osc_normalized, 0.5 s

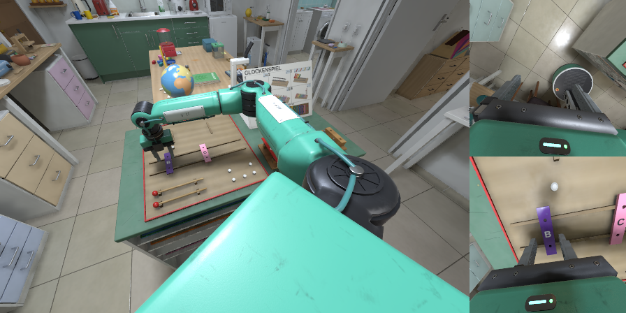R 642 -186 60, 0 -1 -100, -42 -91 1, 46. L 442 447 318, 0 0 -100, 0 -100 0, 110. Base. Head -46 48. Camera 109 -56 579, 46 -48 -75, -72 -69 0

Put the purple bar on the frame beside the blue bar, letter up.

[-0.004, -0.006, -0.108, 0.005, 0.005, 0.000, 0.16, 0.000, 0.000, 0.000, 0.000, 0.000, 0.000, -1.00, 0.000, 0.000, 0.000, 0.000, 0.000]
